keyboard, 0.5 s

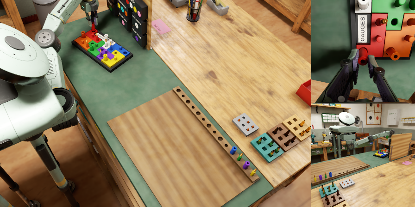R -303 1088 1346, 0 100 0, -66 0 -75, 18. Base. Camera 2079, 3 81 59, 100 -4 0

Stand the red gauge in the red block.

> f8 x7
